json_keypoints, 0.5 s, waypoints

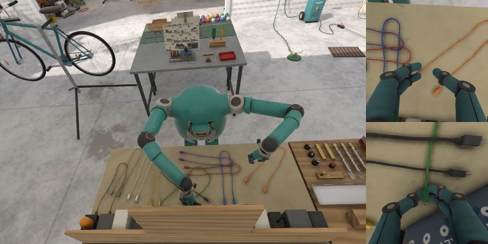R 577 -96 868, 11 0 -99, 52 85 6, 7, tips 0 -15 145, 12 9 146, -12 9 147. L 370 311 995, -22 -5 -97, -2 100 -5, 22, tips 0 20 145, 12 -19 146, -12 -19 146. Base. Camera 977 -11 2038, -67 -8 -74, -1 100 -10
{"right": {"points": [563.6, -96.1, 987.0, 570.1, -107.7, 867.0, 584.1, -85.0, 868.6], "thumb": [0.0, -14.9, 145.2], "index": [11.5, 8.7, 146.5], "middle": [-11.5, 9.0, 146.7]}, "left": {"points": [395.7, 317.6, 1111.5, 369.3, 332.1, 993.5, 370.0, 290.4, 995.6], "thumb": [0.0, 20.1, 145.2], "index": [11.5, -18.8, 146.2], "middle": [-11.5, -18.8, 146.2]}, "base": [0.0, 0.0, 0.000]}

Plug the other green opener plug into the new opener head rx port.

{"right": {"points": [563.4, -96.4, 1002.0, 571.9, -104.8, 882.2, 582.2, -87.7, 883.4], "thumb": [0.0, 5.7, 135.2], "index": [11.5, -5.8, 139.4], "middle": [-11.5, -6.9, 138.7]}, "left": {"points": [396.6, 317.8, 1111.3, 370.1, 332.4, 993.3, 370.8, 290.6, 995.4], "thumb": [0.0, 20.2, 145.1], "index": [11.5, -19.0, 146.3], "middle": [-11.5, -19.0, 146.3]}}
